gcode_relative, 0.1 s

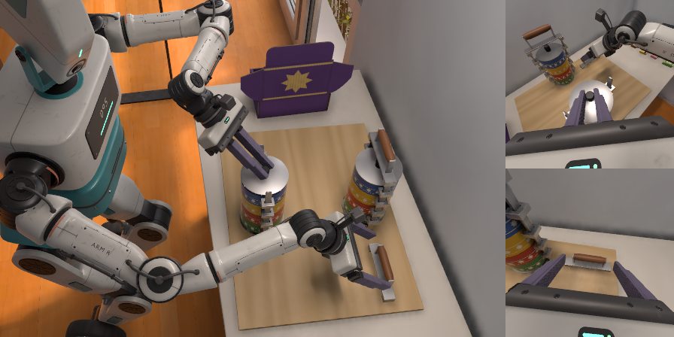R 786 -174 93, 69 15 -71, 22 -98 0, 118. L 509 -41 223, 68 -25 -68, -34 -94 0, 20. Base. Camera 529 -725 1176, -4 58 -81, 99 10 2

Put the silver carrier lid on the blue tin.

T2 G91 G1 X-0.2 Y-0.2 Z-3.0 A0.0 B0.0 C0.0 S0.5
